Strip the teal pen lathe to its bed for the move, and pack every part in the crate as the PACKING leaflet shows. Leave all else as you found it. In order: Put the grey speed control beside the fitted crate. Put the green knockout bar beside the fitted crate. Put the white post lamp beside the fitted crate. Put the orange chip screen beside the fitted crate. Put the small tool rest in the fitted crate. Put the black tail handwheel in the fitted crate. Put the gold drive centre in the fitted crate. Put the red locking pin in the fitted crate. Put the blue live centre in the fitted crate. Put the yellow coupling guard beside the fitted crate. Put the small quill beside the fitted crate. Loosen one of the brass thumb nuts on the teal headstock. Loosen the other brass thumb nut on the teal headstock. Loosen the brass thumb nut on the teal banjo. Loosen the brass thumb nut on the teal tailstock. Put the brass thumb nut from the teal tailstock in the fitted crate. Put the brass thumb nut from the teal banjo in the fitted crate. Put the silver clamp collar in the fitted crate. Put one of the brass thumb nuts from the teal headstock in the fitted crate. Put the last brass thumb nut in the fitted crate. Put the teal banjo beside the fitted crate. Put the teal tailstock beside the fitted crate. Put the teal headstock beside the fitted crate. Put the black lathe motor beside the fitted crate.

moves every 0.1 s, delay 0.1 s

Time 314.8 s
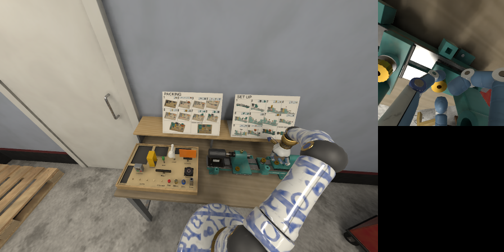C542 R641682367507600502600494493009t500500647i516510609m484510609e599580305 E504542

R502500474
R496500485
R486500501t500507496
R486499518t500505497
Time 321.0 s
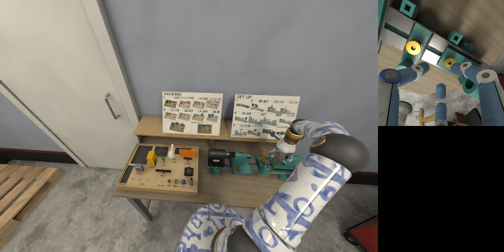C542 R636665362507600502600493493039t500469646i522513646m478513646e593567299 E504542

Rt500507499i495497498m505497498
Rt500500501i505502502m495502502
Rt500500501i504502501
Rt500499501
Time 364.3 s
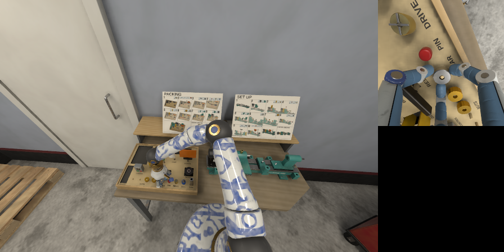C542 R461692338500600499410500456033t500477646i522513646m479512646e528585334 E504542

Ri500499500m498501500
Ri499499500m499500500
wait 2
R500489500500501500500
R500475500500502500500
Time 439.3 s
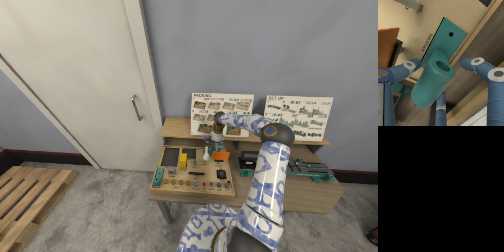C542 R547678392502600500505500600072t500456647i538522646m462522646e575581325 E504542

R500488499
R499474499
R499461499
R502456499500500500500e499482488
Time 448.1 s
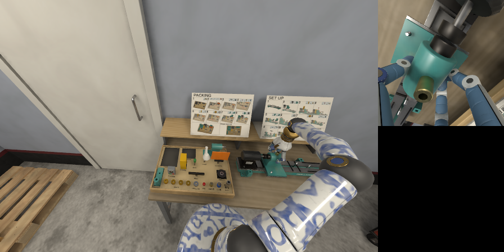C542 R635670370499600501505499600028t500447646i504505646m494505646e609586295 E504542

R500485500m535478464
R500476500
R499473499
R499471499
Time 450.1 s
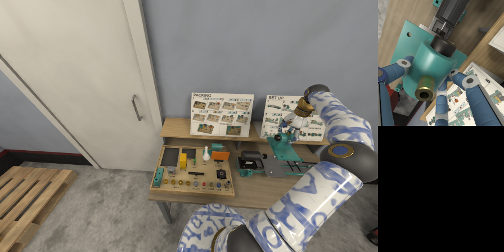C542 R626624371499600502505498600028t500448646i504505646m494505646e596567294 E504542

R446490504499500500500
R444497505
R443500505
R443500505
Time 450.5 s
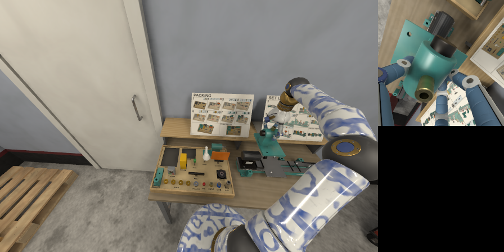C542 R606622373500600502505498600028t500448646i504505646m494505646e591561292 E504542

R444499505e484492506
R444498505e485494508
R444498505e484495510
R444498505
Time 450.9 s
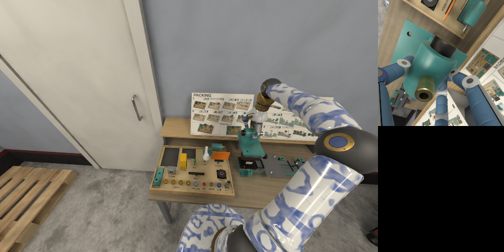C542 R582624376500600502506498600028t500448646i504505646m494505646e584557293 E504542

R444498505
R444498505
R445498505
R445498505e482503519
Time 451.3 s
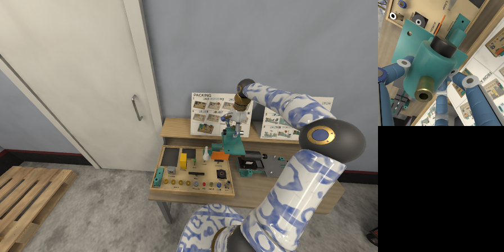C542 R558625378500600501506499600028t500448646i504505646m494505646e576554298 E504542

R444498505e482505521
R444498505499500500500e479506521
R444498505
R445498504
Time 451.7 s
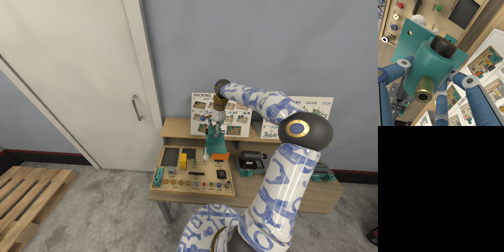C542 R532627381501600501506499600028t500448646i504505646m494505646e565556308 E504542

R445498504
R445498505
R444498505e470515524
R445498505
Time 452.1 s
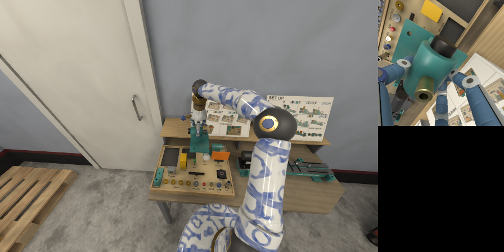C542 R511628383501600501506499600028t500448646i504505646m494505646e555559314 E504542

R445499504
R445499504
R447504504
R450511504
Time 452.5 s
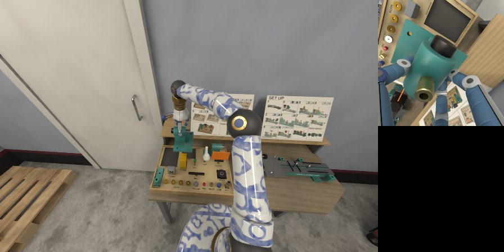C542 R487630386501600501505499600028t500448646i504505646m494505646e540567323 E504542

R456522504
R466534503e475529514
R478543502e487527513
R490548501e495522512
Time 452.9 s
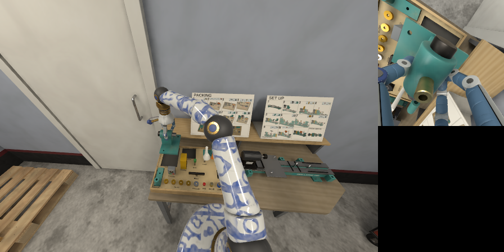C542 R468641388501600501506499600028t500448646i504505646m494505646e525577329 E504542

R498548500e501518510
R501544499e501516509
R502534499
R502522498
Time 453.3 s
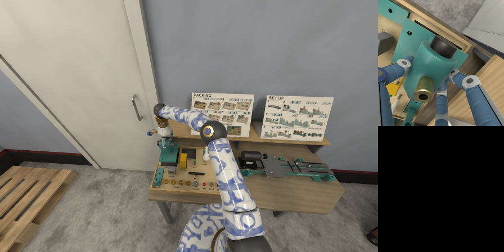C542 R465666388501600501505498600028t500448646i504505646m494505646e524588334 E504542

R502510499
hold
hold
hold
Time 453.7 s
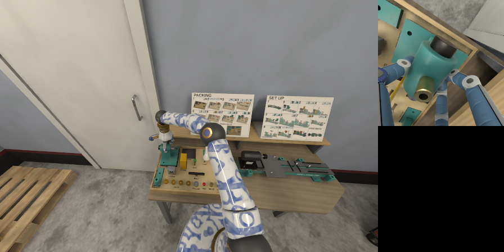C542 R465672388501600502505498600028t500448646i504505646m494505646e524589334 E504542

hold
R502497500498500500500
R502500500
R502499500
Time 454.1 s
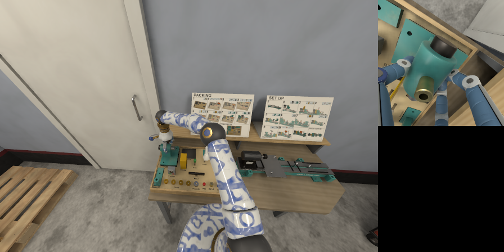C542 R465672388501600501505499600028t500448646i504505646m494505646e524589335 E504542

R501496499
hold
hold
hold
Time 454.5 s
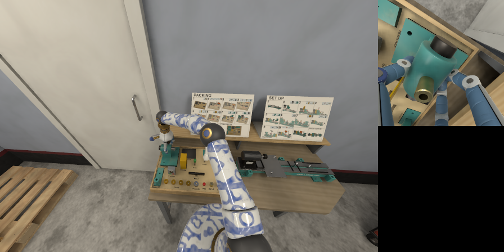C542 R465673388501600501505499600028t500448646i504505646m494505646e524590335 E504542

R501495499
R501497499
R501499499
R501499498
R501499498
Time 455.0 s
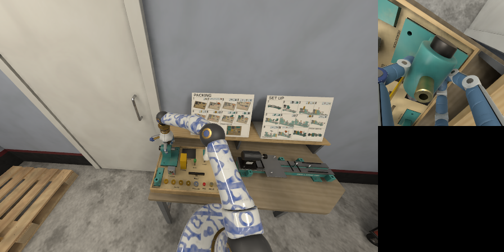C542 R466675388501600501505499600028t500448646i504505646m494505646e524591335 E504542

R501498499
R501498499
R500498499
R500499499498500500500
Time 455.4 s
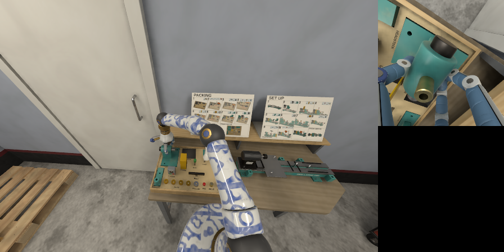C542 R466676388501600501505499600028t500448646i504505646m494505646e524591335 E504542

hold
hold
hold
R501500498500500500500i466477464m534478465
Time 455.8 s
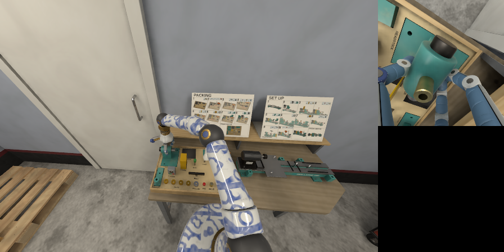C542 R465677388501600500505500600028t500448646i504505646m494505646e523592336 E504542

R501500497t500529495i479485480m521486481
R501499497t500514499i511503498m490504498
R501499497t500503501i532515501m468516501
Rt500501501i540519501m462518501
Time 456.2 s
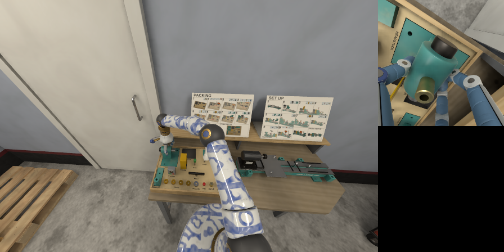C542 R465678388501600501505499600031t500449646i505508646m493508645e524592336 E504542

R500499499i539518498m464517499
R500500498t500501500i518509499m484508499
R500500497i504502500m496502500
Ri497498501m502499501
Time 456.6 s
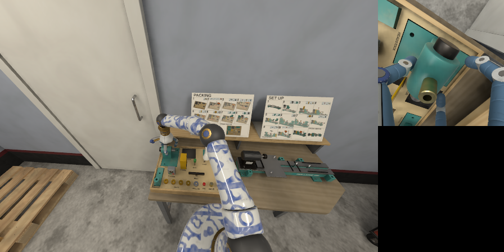C542 R465677387501600501505499600088t500449647i547527646m454526646e524591335 E504542

R500500498
R500500498i498499500
R500500498m501500500
R500500498
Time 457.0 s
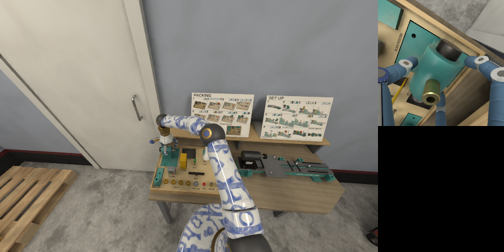C542 R465677386501600500505500600085t500450647i544525647m456525647e524591335 E504542

hold
R500499499
hold
hold
R501488499
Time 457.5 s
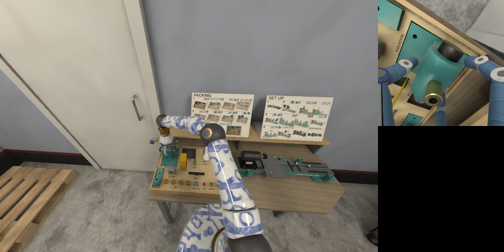C542 R465677386501600500505500600084t500450647i544525647m456525647e524590335 E504542

R500476499
R500464499
R500456499
R504450500e504482492
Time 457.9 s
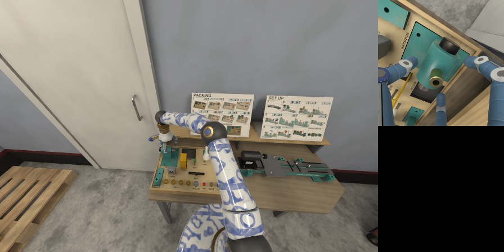C542 R465669386501600501505499600084t500450647i544525647m456525647e524586333 E504542

R510451499e509482492
R525463498
R541477496t500497500i502502500m498501500
R551489495t500491500i507504500m493504500
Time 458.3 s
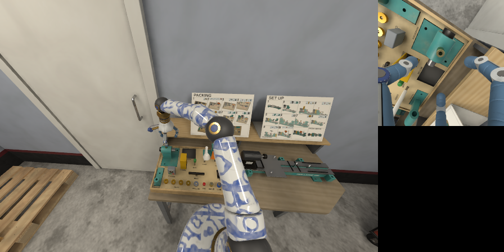C542 R470649385501600501505499600084t500450647i544525647m456525647e529577330 E504542

R554496495t500486500i512507500m488507500e542481488
R554499494t500484500i514508500m486508500e541484487
R555500494e538486485
R555500495e535487483
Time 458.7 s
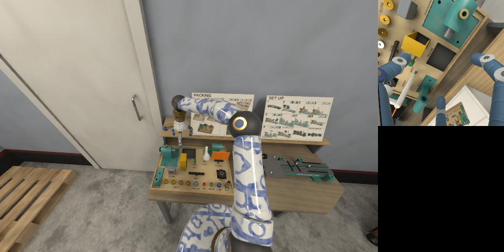C542 R493647383500600501505499600110t500436647i554532647m446531647e547568324 E504542

R554500495e533489483
R554499495
R554499495
R555500494
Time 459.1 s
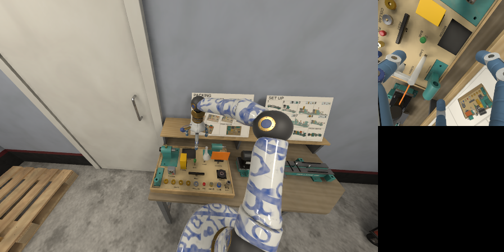C542 R516647381500600501505499600121t500431647i559534647m441534647e561563317 E504542

R555500495e527495481
R555499495e527498482
R554499495
R554500494
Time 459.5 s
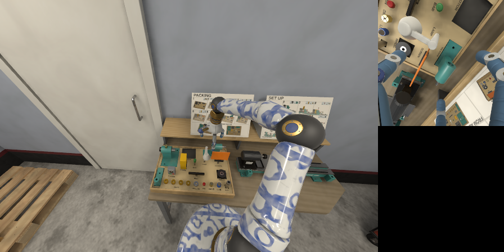C542 R539647379500600501505499600121t500431647i559534647m441534647e573560308 E504542

R554500494
R555499495e521503485
R554499495e522505486
R554500495
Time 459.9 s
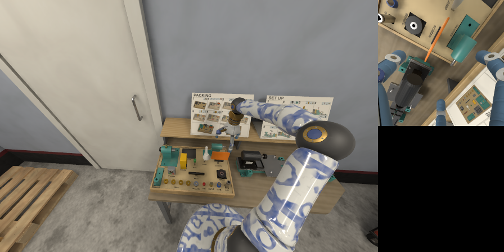C542 R562646377500600500505500600121t500431647i559534647m441534647e582560301 E504542

R554501495
R554505495
R551510495
R539520496e518515497
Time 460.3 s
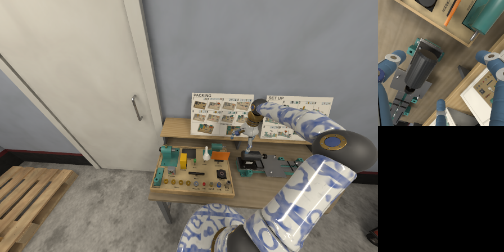C542 R585647374500600500505500600121t500431647i559534647m441534647e590563296 E504542

R526529497
R513528499
R504520499
R500510500
